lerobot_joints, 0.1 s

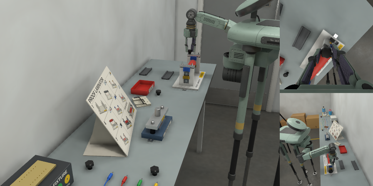R joints 79 114 -69 95 116 -107 -121, 642 -204 187, 0 0 -100, -57 -82 0, 32. Torso joints 561. Base. Camera -362 1529 735, 59 -69 -41, -77 -64 -3
{"j1.pos": 79.5, "j2.pos": 113.5, "j3.pos": -69.4, "j4.pos": 95.1, "j5.pos": 116.4, "j6.pos": -106.5, "j7.pos": -121.1, "grip.pos": 27, "t1.pos": 561.4, "forward.pos": 0.0, "left.pos": 0.0, "turn_left.pos": 0.0}

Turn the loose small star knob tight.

{"j1.pos": 79.8, "j2.pos": 114.2, "j3.pos": -70.0, "j4.pos": 95.5, "j5.pos": 117.0, "j6.pos": -105.7, "j7.pos": -91.2, "grip.pos": 20, "t1.pos": 562.9, "forward.pos": 0.0, "left.pos": 0.0, "turn_left.pos": 0.0}
